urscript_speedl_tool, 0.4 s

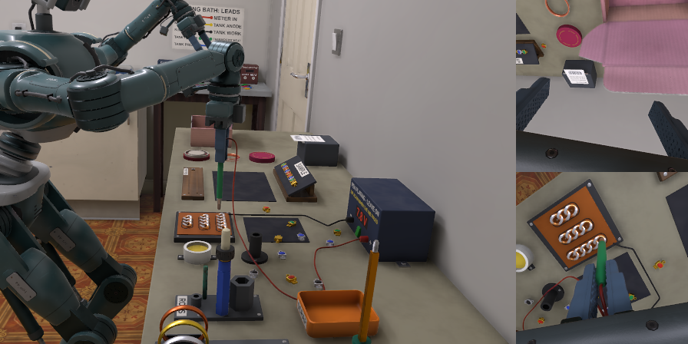R -60 298 1050, 0 100 -1, 18 1 98, 11. L -159 136 1719, 59 80 -8, 18 -3 98, 110. Base. Camera 454, 2 30 95, 100 -6 0

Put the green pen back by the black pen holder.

speedl(in_tool([-0.027, -0.035, -0.015, 0.00, 0.00, 0.00]), a=5) # right
rq_move(255) # right
speedl(in_tool([0.000, 0.000, 0.000, 0.00, 0.00, 0.00]), a=5) # left
rq_move(0) # left
set_base([0.000, 0.000, 0.000])
